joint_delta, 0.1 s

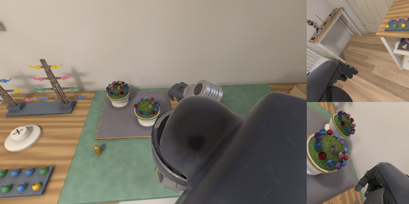R joints 68 20 19 121 31 -101 -59, 229 -562 169, 6 -38 -92, 94 -29 18, 18, tips 15 24 124, 15 70 125, 6 44 74, -10 40 66, -21 39 59. L joints 83 72 -46 100 73 -98 3, 422 443 294, 0 0 -100, -100 0 0, 96, tips 15 12 123, 21 -106 124, 4 -106 125, -13 -107 122, -28 -104 102. Torso joints 532. Base. Head -60 43. Camera 73 -71 638, 36 -63 -68, -87 -50 0

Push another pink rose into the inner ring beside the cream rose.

R498489496471421544525499t500501500i499500500m500500499r500500500l499500499 B500500500 E501500
